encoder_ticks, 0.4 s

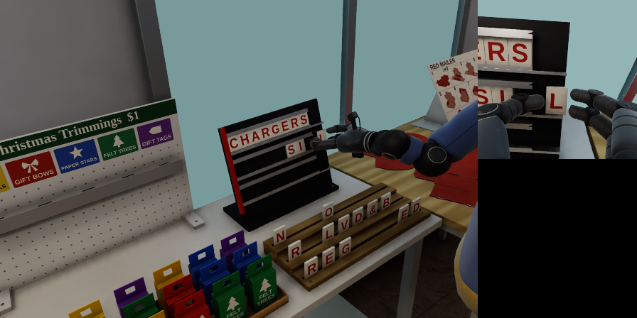R joints 37 64 -91 118 65 -44 134, 739 -410 151, 96 -15 -22, -15 -99 0, 40, tips 0 -32 159, 15 30 160, -15 30 160. Torso joints 846. Camera 78 490 627, 69 -58 -43, -67 -74 -9
2466,2773,1012,3388,2784,1552,3577,40,0,-32,159,15,30,160,-15,30,160,846

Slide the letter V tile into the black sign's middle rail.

2459,2791,1016,3425,2791,1538,3560,40,0,-32,159,15,30,160,-15,30,160,846
